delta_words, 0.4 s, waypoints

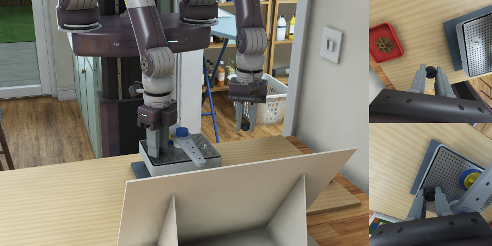R -55 528 1036, 0 100 0, 59 0 81, 24. L 170 500 1130, 0 100 -1, -98 0 19, 23. Base. Camera 1519, 1 40 92, 100 -2 0

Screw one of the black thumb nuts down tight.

R right 0 cw 39 close 24 L right 0 close 23 B500500500
